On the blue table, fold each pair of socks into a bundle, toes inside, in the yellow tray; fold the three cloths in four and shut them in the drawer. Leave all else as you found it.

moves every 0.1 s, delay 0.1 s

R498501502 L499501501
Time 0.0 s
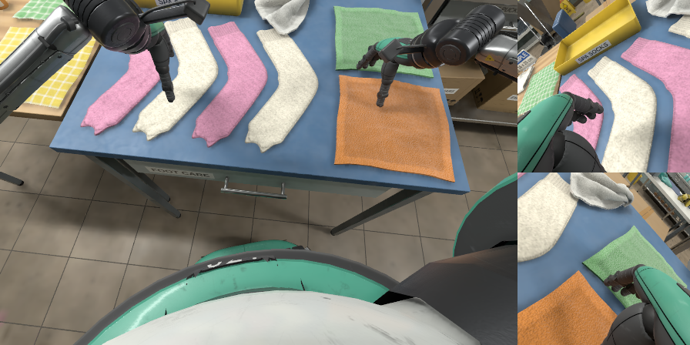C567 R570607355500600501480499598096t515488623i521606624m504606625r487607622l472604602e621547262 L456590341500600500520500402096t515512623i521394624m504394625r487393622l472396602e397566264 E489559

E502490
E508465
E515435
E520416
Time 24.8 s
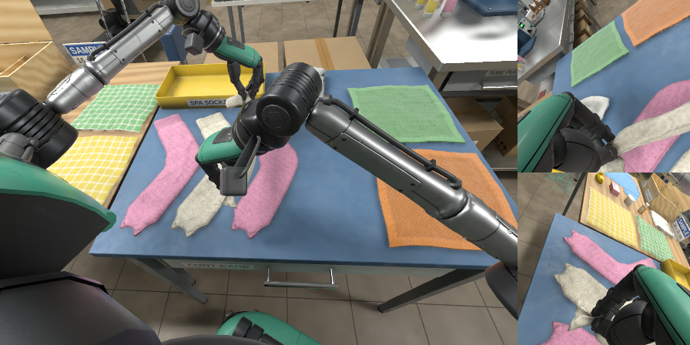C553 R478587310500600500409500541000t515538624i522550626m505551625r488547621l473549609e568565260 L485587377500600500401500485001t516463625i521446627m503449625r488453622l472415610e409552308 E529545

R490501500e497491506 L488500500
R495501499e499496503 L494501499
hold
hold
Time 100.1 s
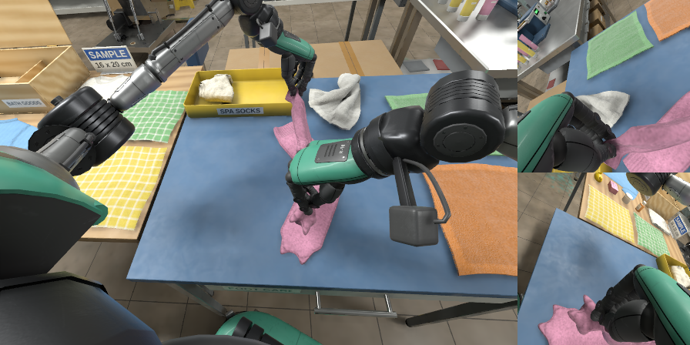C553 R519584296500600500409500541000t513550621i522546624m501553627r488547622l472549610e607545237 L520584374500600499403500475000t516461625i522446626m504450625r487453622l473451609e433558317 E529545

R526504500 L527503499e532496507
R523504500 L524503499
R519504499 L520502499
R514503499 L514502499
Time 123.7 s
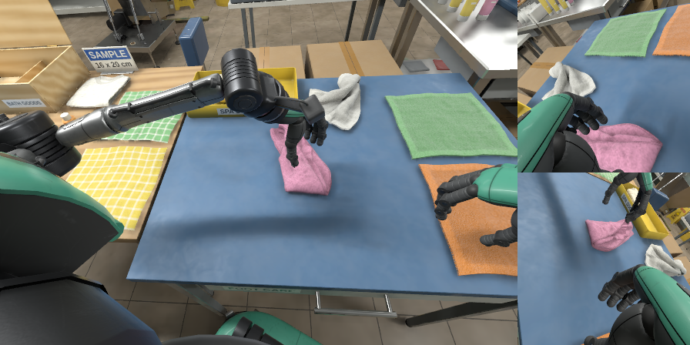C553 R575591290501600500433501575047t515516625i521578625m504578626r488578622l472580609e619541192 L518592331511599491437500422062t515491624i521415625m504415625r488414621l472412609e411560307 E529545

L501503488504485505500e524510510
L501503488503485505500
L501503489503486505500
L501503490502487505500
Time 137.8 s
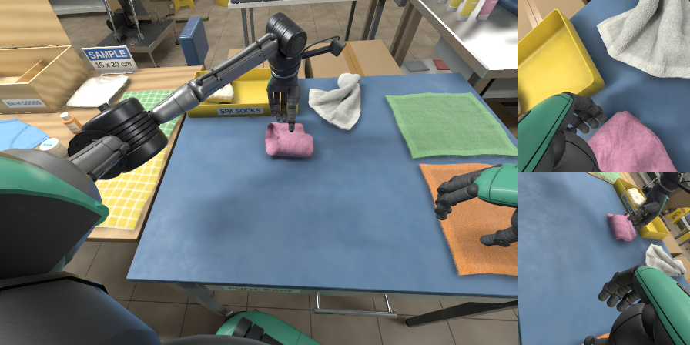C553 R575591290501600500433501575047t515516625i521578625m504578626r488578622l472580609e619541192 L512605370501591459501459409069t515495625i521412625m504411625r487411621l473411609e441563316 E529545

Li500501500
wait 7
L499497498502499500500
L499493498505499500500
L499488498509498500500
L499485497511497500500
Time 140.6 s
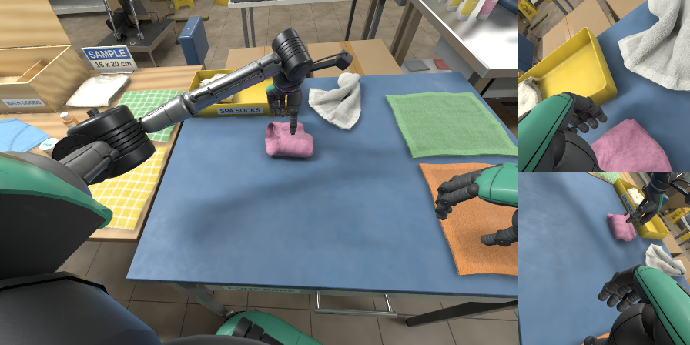C553 R575591290501600500433501575047t515516625i521578625m504578626r488578622l472580609e619541191 L512607371501599486510486402069t515495625i521412625m504411625r487411621l473411609e435565314 E529545

L499519498501499500500
L499516499501499500500
L499512498501499500500
L499508499
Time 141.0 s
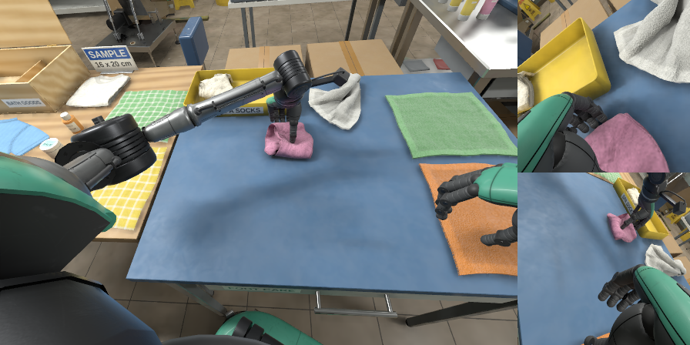C553 R575591290501600500433501575047t515516625i521578625m504578626r488578622l472580609e619541191 L512613371501599487512487402069t514496625i521412625m504411625r487411621l473411609e435567313 E529545

L499505499501500500500
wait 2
Lt502498499
hold
Lt502497500
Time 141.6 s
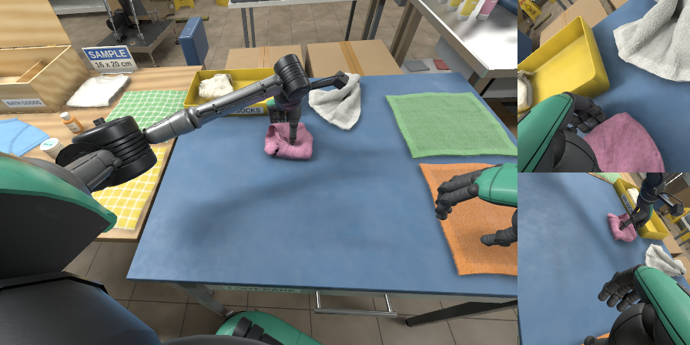C553 R575591290501600500433501575047t515516625i521578625m504578626r488578622l472580609e619541192 L512614371501599487511487401070t514496624i521412625m504411625r487411621l473411609e435568313 E529545

Lt501493500i500506500m500505500r500505500l499503500
Lt501492501l499503500
Li500506500m500505500r500505500l499501499
Lt501493501i500505500m500505500r500505500l499498499
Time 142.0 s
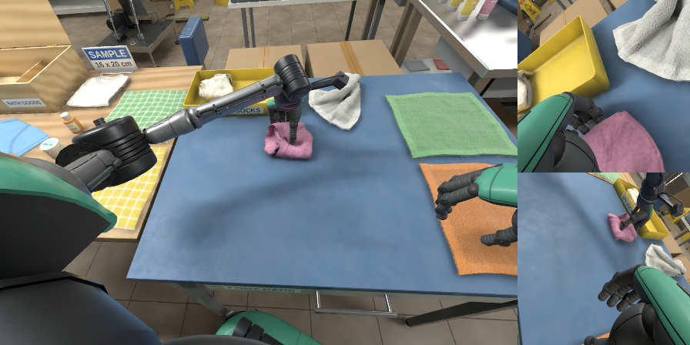C553 R575591290501600500433500575047t515516625i521578625m504578626r488578622l472580609e619541192 L512614371501599487511487401062t514494624i521418625m504416625r487416621l473417611e435568313 E529545

Li500505500m500505500r500505500l499497498
Lt501499500i500505500m500505500r500505500l499496498
Li500505500m500505500r500505500l499492498
Li500505500m500505500r500505500
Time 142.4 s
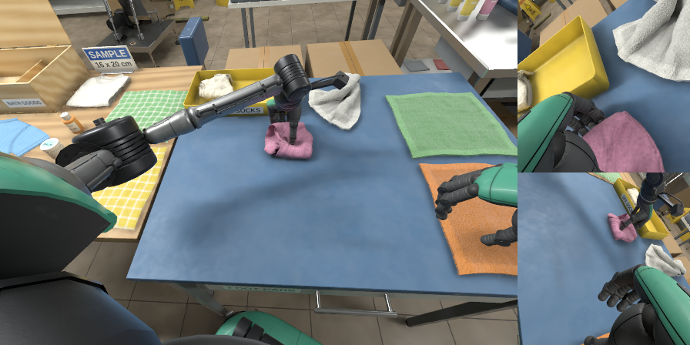C553 R575591290501600500433501575047t515516625i521578625m504578626r488578622l472580609e619541192 L512614371502599487511487402057t514495624i521424625m504423625r487423621l473416611e435568313 E529545

Li500505500m500505500r500505500
Li500504500m500505500r500505500
Li500504500m500505500r500505500
Li500504500m500505500r500505500
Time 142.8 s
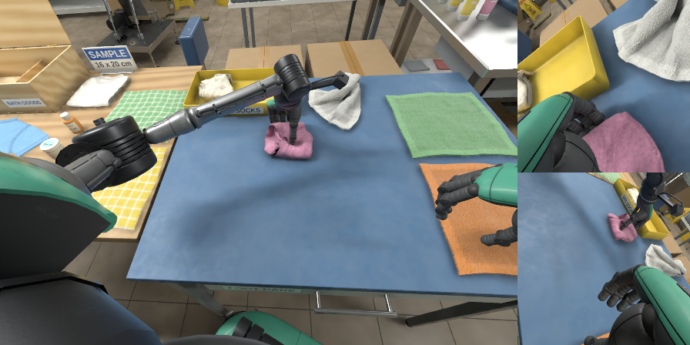C553 R575591290501600500433501575047t515516625i521578625m504578626r488578622l472580609e619541192 L512614371502599487511487401051t514495624i521430625m504430625r488430621l472410609e435568313 E529545

Li500504500m500505500r500505500
Li500505500m500505500r500505500
Li500505500m500505500r500505500
Li500505500m500505500r500505500
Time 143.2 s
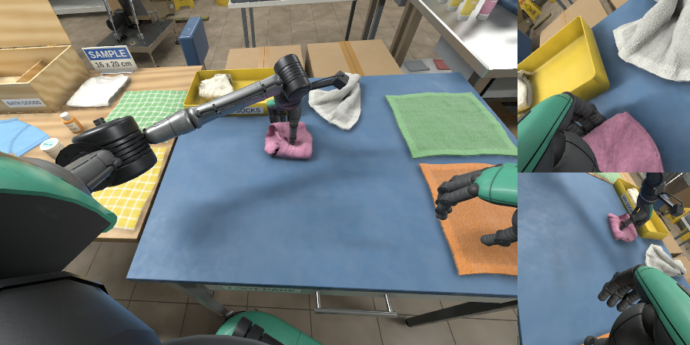C553 R575591290501600500433501575047t515516625i521578625m504578626r488578622l472580609e619541192 L512614371502599487511487401045t514496624i521436625m504436625r488436621l472410609e435568313 E529545

Li500505500m500505500r500505500
Li500505500m500505500r500505500
Li500505500m500505500r500505500
Li500505500m500505500r500505500
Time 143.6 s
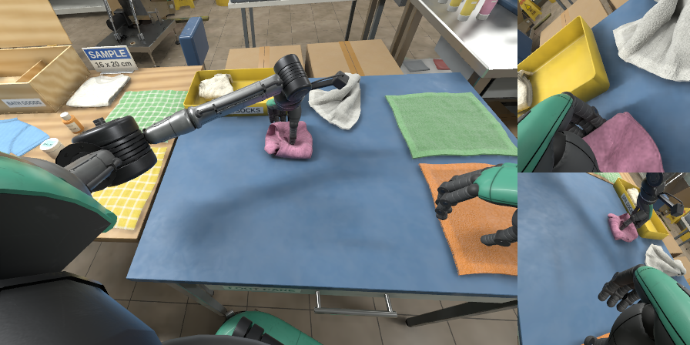C553 R575591290501600500433501575047t515516625i521578625m504578626r488578622l472580609e619541192 L512614371502599487511487401039t514495624i521441626m504441625r488442622l472410609e435568313 E529545

Li500506500m500505500r500505500
Li500506500m500505500r500505500
Li500506500m500506500r500505500
Li500507499m500506500r500505500
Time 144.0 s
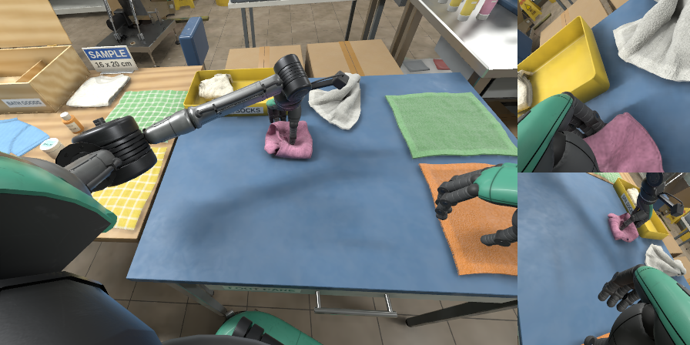C553 R575591290501600500433501575047t515516625i521578625m504578626r488578622l472580609e619541192 L512614371502599487511487401032t514496624i521448626m504448626r488449622l472410609e435568313 E529545

Li500506498m500506499r500505500
Lt501479499i499509497m501504498
Lt503464495i498514494m501506496l500501500
Lt504453488i497519490m501509494l501502501
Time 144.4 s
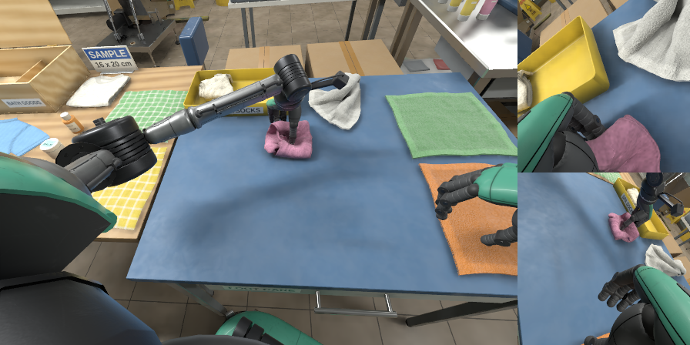C553 R575591290501600500433500575047t515516625i521578625m504578626r488578622l472580609e619541192 L512614371502599487511487401014t515484624i521457623m504454624r488453622l472410609e435568313 E529545

Lt504459487i497517491m501510495
Ll500502501
Lt505463487
Lt505461486l500501500
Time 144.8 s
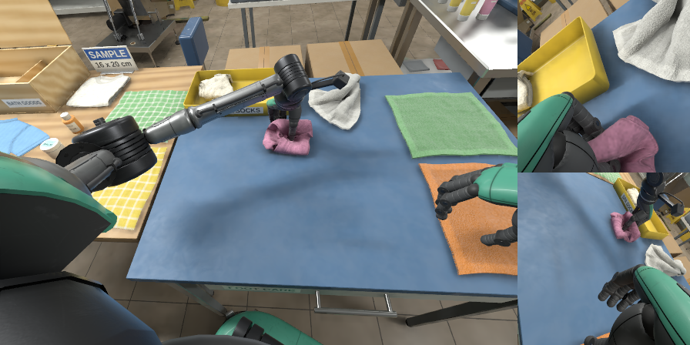C553 R575591290501600500433500575047t515516625i521578625m504578626r488578622l472580609e619541192 L513614371502599487511487401008t514479624i521457623m503455624r488453622l472413610e435568313 E529545

Lt505460485l500499500
hold
hold
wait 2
L498501499501500500500
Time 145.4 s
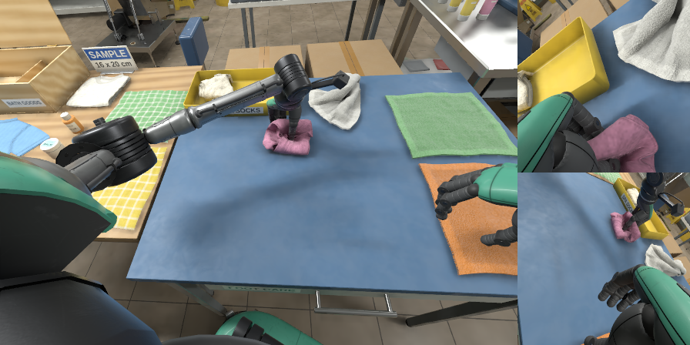C553 R575591290501600500433500575047t515516625i521578625m504578626r488578622l472580609e619541192 L513614371502599488511487401007t514478624i521456623m503455624r488453622l472413610e435568313 E529545

L498498499
L498495499502501500500
L498491499503501500500
L498487498504501500500e504494504
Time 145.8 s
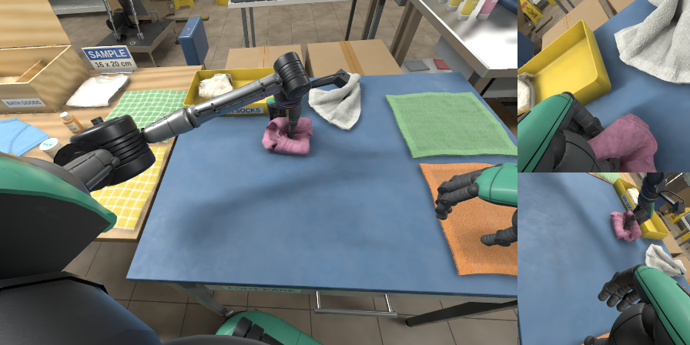C553 R575591290501600500433501575047t515516625i521578625m504578626r488578622l472580609e619541191 L512611371501599490510490401007t515477624i521456623m503455624r488453622l472413610e434567313 E529545

L498485498504501500500
L498486499504501501500
L499489498
L499492498502501500500
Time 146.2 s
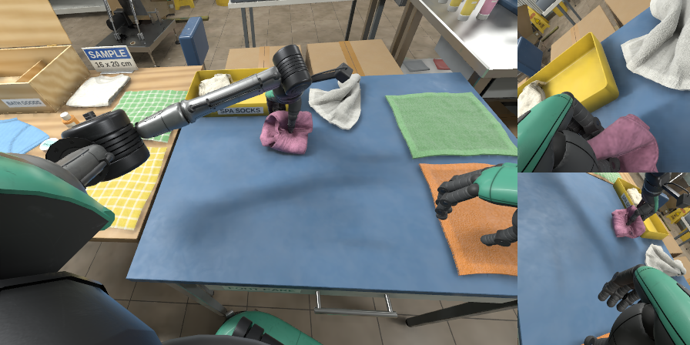C553 R575591290501600500433501575047t515516625i521578625m504578626r488578622l472580609e619541192 L512605371500600495509495401007t515477624i521456623m503454624r488453622l472413610e433565314 E529545

L499495499
L499498499
hold
hold
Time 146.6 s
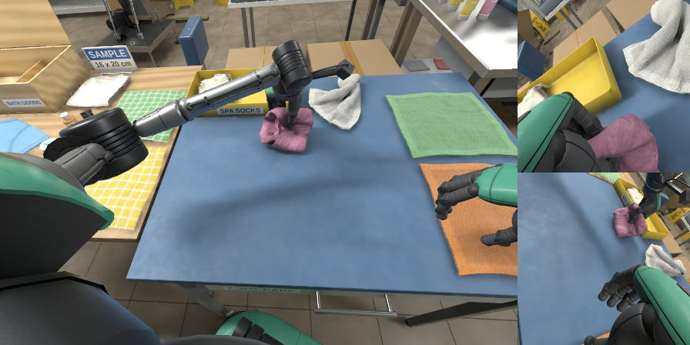C553 R575591290501600500433501575047t515516625i521578625m504578626r488578622l472580609e619541191 L512604371501600496508496400007t515477624i521456624m503454624r488453622l472413610e432564314 E529545

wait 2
L498495499501501500500
L498488499503501500500
L497480500504502500500
L497476502505503500500
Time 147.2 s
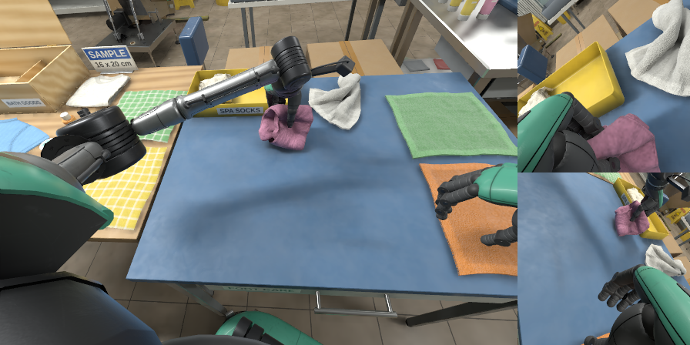C553 R575591290501600500433501575047t515516625i521578625m504578626r488578622l472580609e619541191 L511598371500600501506501400007t515477624i521456624m503454624r488453622l472413610e431563314 E529545

L495473506508504500500
L493472511510504501500
L490476517510506500500
L489484523510507500500t504462485
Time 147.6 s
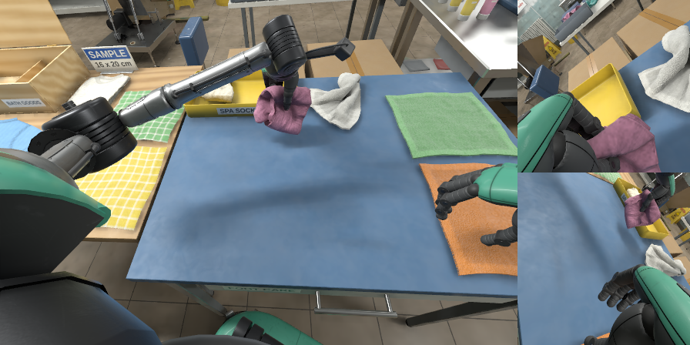C553 R575591290501600500433501575047t515516625i521578625m504578626r488578622l472580609e619541192 L508587378500599515498515401006t515476624i521455624m503454625r488453622l472413610e427559315 E529545

L488489527510506500500e495493501
L488492529509505499500
L489494530508505499500
L490497530507505499500
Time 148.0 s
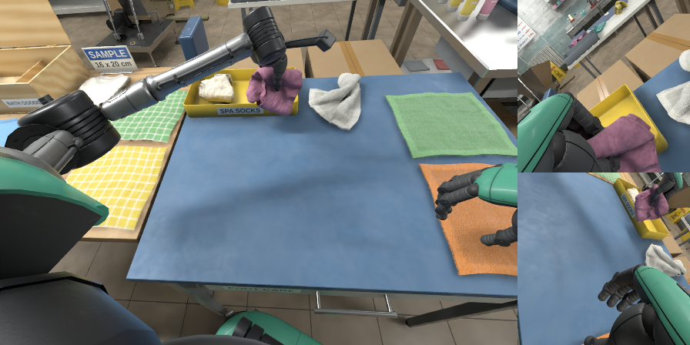C553 R575591290501600500433501575047t515516625i521578625m504578626r488578622l472580609e619541191 L504584390502597525491525404006t515475624i521454624m503453625r488453622l472413610e423556314 E529545

L490499530508505499500
L490502530508505499500
L491507530507504498500
L492509529506503498500
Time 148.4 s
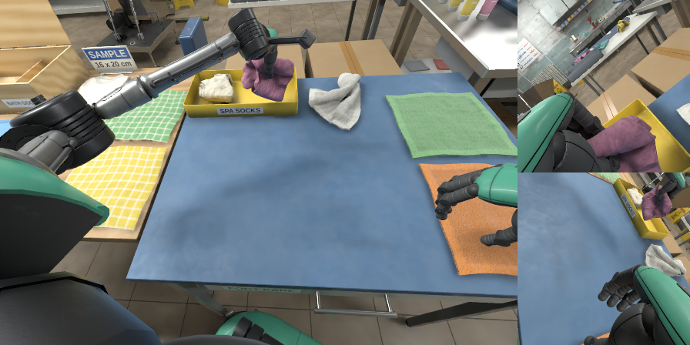C553 R575591290501600500433501575047t515516625i521578625m504578626r488578622l472580609e619541191 L501584404506594535485535408006t516475624i521454624m503453625r488453622l472413610e422557314 E529545

L494510525505503499500
L495510520505502499500
L496509514
L498506508502501499500
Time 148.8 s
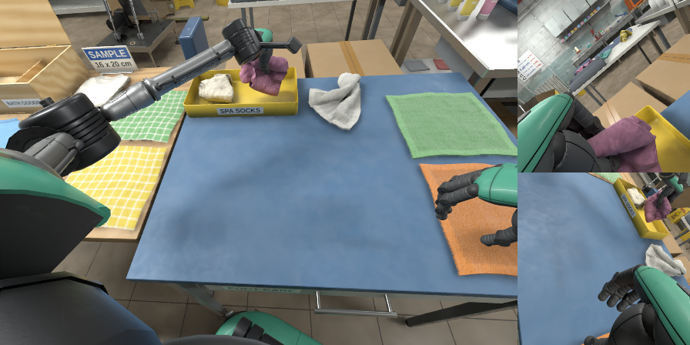C553 R575591290501600500433501575047t515516625i521578625m504578626r488578622l472580609e619541191 L499589415508591540483541410006t516475624i521454624m503453625r488453622l472413610e424558314 E529545

L499503503
hold
L499500498
hold
hold
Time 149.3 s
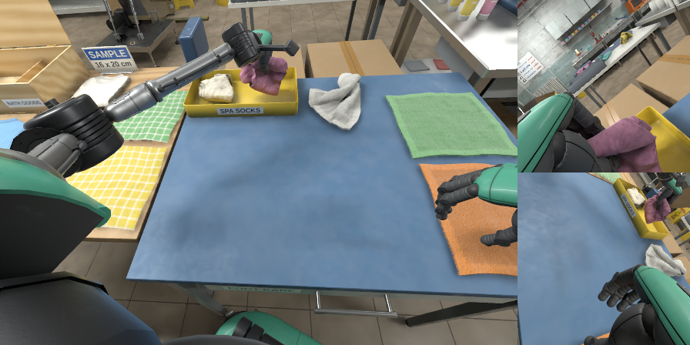C553 R575591290501600500433501575047t515516625i521578625m504578626r488578622l472580609e619541191 L499589415508591541482542411006t516475624i521454624m503453625r488453622l472413610e424558314 E529545

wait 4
L498504499
L498508500
L498513501499500500500
L498516503e516502504
L499519504498500500500
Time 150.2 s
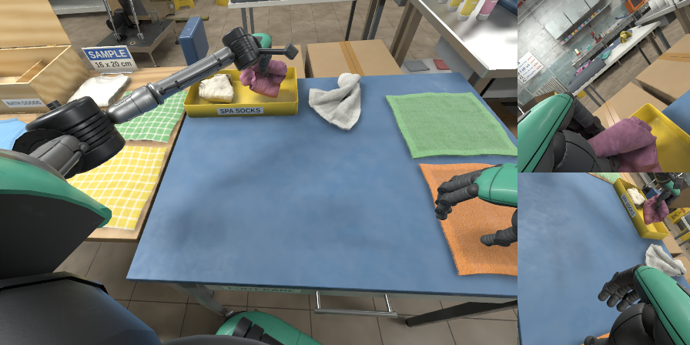C553 R575591290501600500433501575047t515516625i521578625m504578626r488578622l472580609e619541191 L498593416508591540482541411006t516475624i521454624m503453625r488453622l472413610e425559314 E529545

L499519505498500500500
L499521506498500501500
L499521507498500501500
L500518507
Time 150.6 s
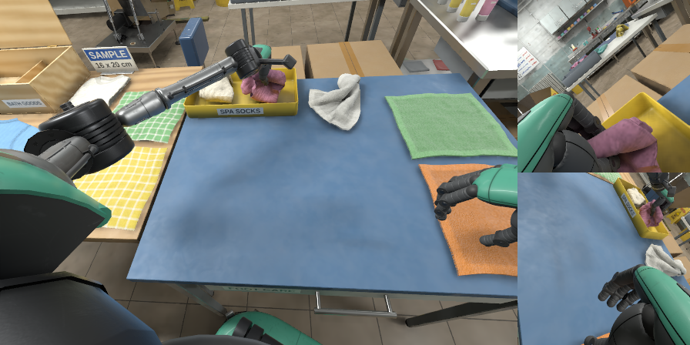C553 R575592290501600500433501575047t515516625i521578625m504578626r488578622l472580609e619541192 L498602420508593537482538409006t516475624i521454624m503453625r488453622l472413610e430561315 E529545

L500514506499500500500
L499509504499500500500
L499506502499500500500
L499504500
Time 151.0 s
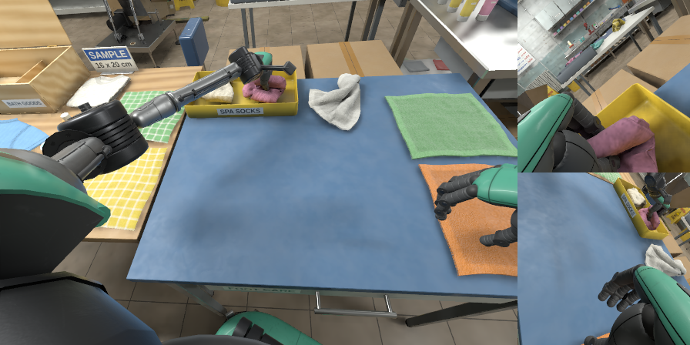C553 R575592290501600500433501575047t515516625i521578625m504578626r488578622l472580609e619541192 L498608423507593535481536409006t516475624i521454624m503453625r488453622l472413610e434562316 E529545

hold
hold
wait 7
L499499498t503464486
L499497499t502471490i498511494m502504497r499495501l500498499
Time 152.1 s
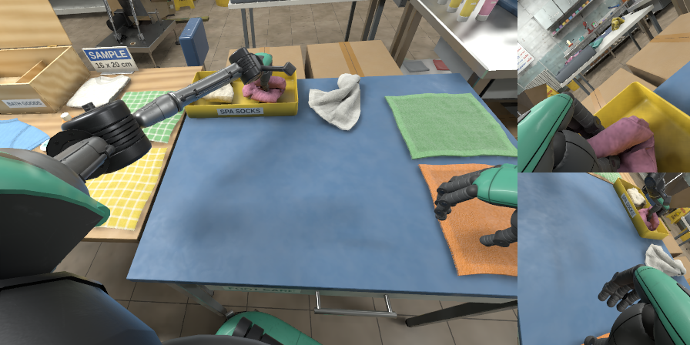C553 R575592290501600500433501575047t515516625i521578625m504578626r488578622l472580609e619541192 L498608423507593535482536408006t516474624i521454624m503453625r488453622l472413610e434562316 E529545

L499496499t500491498i500488502m500486500r497479503l501502500
L499497499t499509501i500474502m500475501r499474501l501504500
Lt499515501i499471500m500475500r500474499l500502499
Lt499518501i499477498m501483499r501488498l500500498
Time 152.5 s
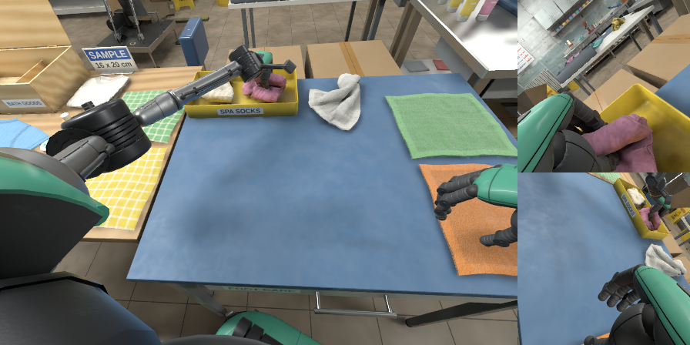C553 R575592290501600500433501575047t515516625i521578625m504578626r488578622l472580609e619541192 L498607424507593535482536408027t515476624i522435627m503433626r486431623l472418611e434561316 E529545

Lt500508500i499489499m501490499r501495499
Lt500502500i500497500r501496499
Li500501500
hold
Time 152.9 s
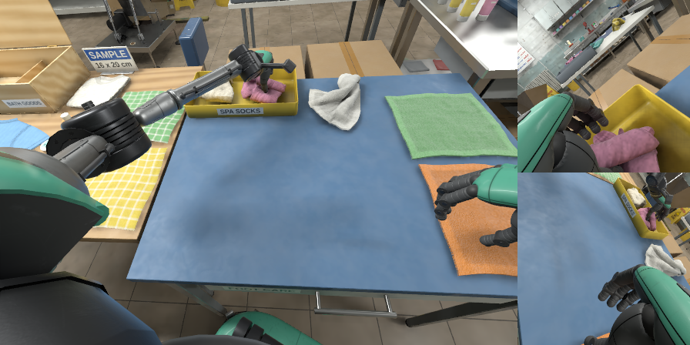C553 R575592290501600500433501575047t515516625i521578625m504578626r488578622l472580609e619541192 L498607424507593535482536408052t515487624i521419625m504420625r488420621l472417609e434561316 E529545

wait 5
Lt501500500
hold
hold
hold
Lt500501500
hold
L499497498
L499491497
L499484497
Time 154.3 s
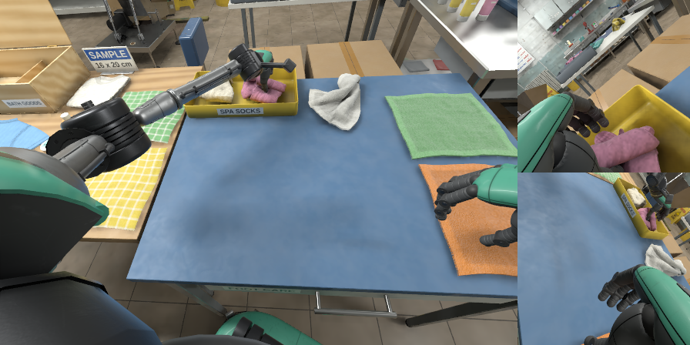C553 R575592290501600500433501575047t515516625i521578625m504578626r488578622l472580609e619541192 L498604423507593535482536408052t515487624i521420625m504419625r488419621l472417609e434561316 E529545

L499477496
L498472493499500500500t500499500
L498469490498500500500
L499472484496501501500
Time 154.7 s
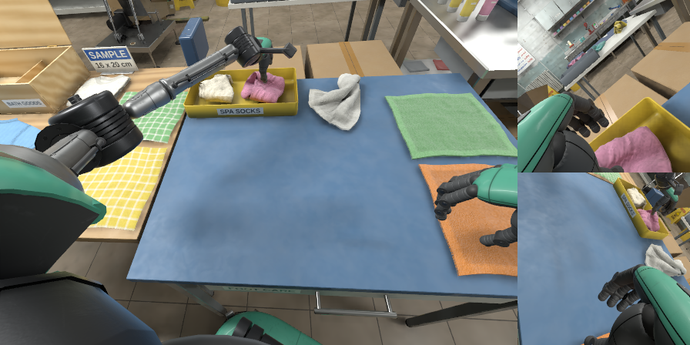C553 R575592290501600500433501575047t515516625i521578625m504578626r488578622l472580609e619541192 L498594421507594534482535408052t515487624i521420625m504419625r488419621l472417609e431558316 E529545

L500478476494503502500e497489504
L501484470493505502500
L500489467492507502500
L501492466491508502500
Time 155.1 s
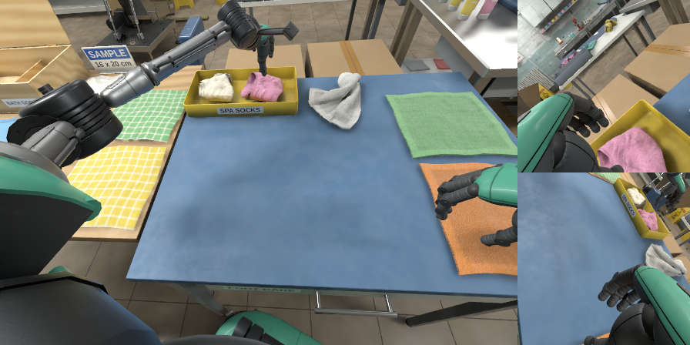C553 R575591290501600500433501575047t515516625i521578625m504578626r488578622l472580609e619541191 L499585408506597523473524407052t515486624i521420625m504419625r488419621l472417609e424553316 E529545

L501495465491508502500
L501497467491507503500
L501498471492506503500
L501499478494505502500
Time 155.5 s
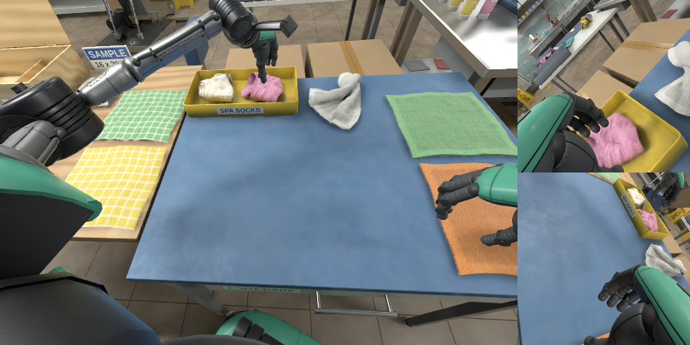C553 R575591290501600500433501575047t515516625i521578625m504578626r488578622l472580609e619541191 L500584395504599511463512408052t515486624i521420625m504419625r488419621l472417609e419551314 E529545

L500500484496503501500
L500501489497502501500
hold
hold
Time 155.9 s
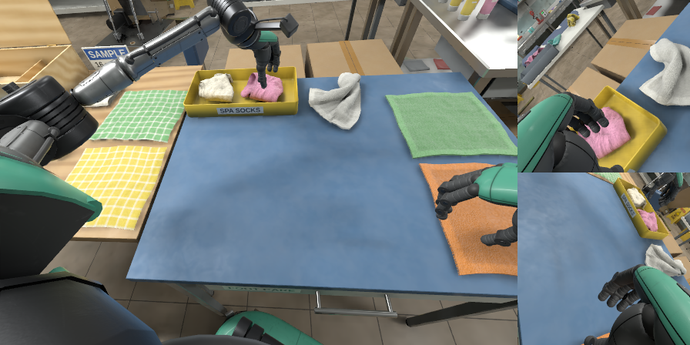C553 R575591290501600500433501575047t515516625i521578625m504578626r488578622l472580609e619541191 L500584392503600508461508408052t515486624i521420625m504419625r488419621l472417609e418551314 E529545

hold
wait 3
B500498504
B501493515
B503487530
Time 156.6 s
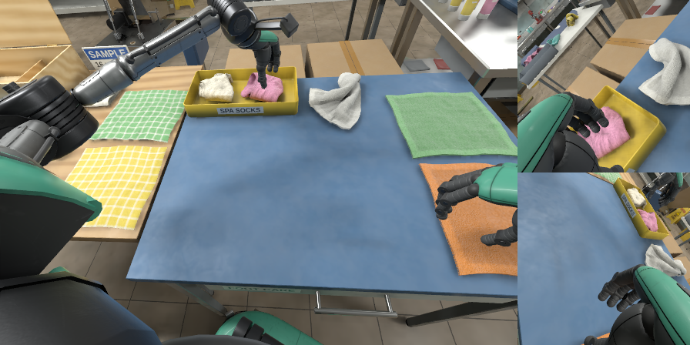C553 R575591290501600500433501575047t515516625i521578625m504578626r488578622l472580609e620541192 L500584392503600507461508408052t515486624i521420625m504419625r488419621l472417609e418551313 E529545

B504481546
B505476558
R500501499 B506473566
B507471570
